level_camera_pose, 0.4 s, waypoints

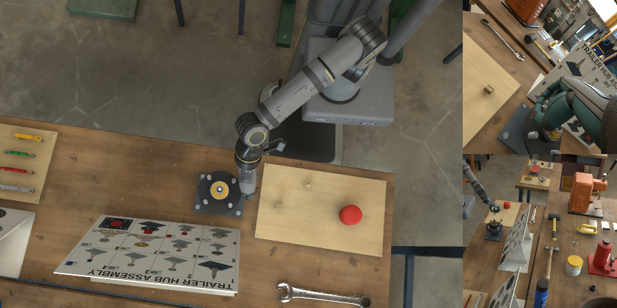R 57 1035 153, 4 100 0, -16 1 -99, 0, tips 15 33 90, 16 44 91, 6 38 52. Base. Camera 1172, 1 97 23, 100 -1 0
R514759288504600500484501401000t500500500i500500500m500500500 B500500500

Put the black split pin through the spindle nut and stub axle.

R488758289504600499483500401000t503516489i504484486
